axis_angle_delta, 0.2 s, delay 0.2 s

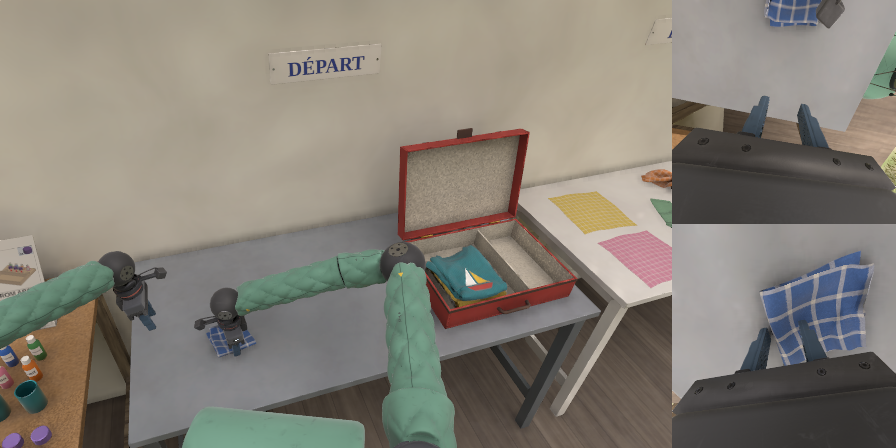R 770 -61 14, 7 -1 -100, 100 3 7, 40. L 818 142 183, -2 -18 -98, -100 10 0, 41. Base. Camera -153 28 1192, 71 -33 -62, -41 -91 1

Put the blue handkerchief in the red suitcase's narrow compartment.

right position: 0.5 0.0 -0.2; rotation: -0.53 -0.72 0.44 0.2; gripper: 1.8
left position: 0.1 0.0 0.0; rotation: -0.42 0.90 0.06 0.1
base: 0.0 0.0 0.0
